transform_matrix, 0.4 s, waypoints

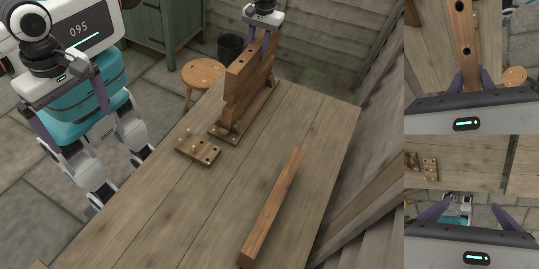R 311 -159 1123, 0 0 -100, 0 -100 0, 128. L 408 491 989, 1 -1 -100, -100 -8 0, 40. Base. Camera 762 -316 1596, -37 50 -78, 80 60 0
right matrix: 1.000 -0.001 -0.001 0.311 -0.001 -1.000 -0.001 -0.159 -0.001 0.001 -1.000 1.123; gripper: 0.128
left matrix: 0.083 -0.997 0.005 0.408 -0.996 -0.083 -0.009 0.491 0.010 -0.005 -1.000 0.989; gripper: 0.040
base: 0.000 0.000 0.000

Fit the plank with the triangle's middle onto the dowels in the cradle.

right matrix: 1.000 -0.001 0.000 0.310 -0.001 -1.000 0.000 -0.160 0.000 0.000 -1.000 1.123
left matrix: 0.083 -0.997 0.000 0.408 -0.997 -0.083 -0.002 0.490 0.002 0.000 -1.000 0.972; gripper: 0.000
